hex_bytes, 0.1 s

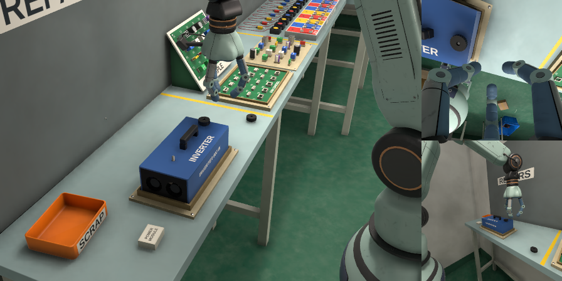R 28 473 941, 1 100 -1, 57 0 82, 37, tips 0 -27 147, 23 13 147, -23 13 146. Base. Camera 613, 0 54 84, 100 0 0

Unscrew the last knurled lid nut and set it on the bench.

7E67728028017FFA91BD0800800800800800800800800800800800800
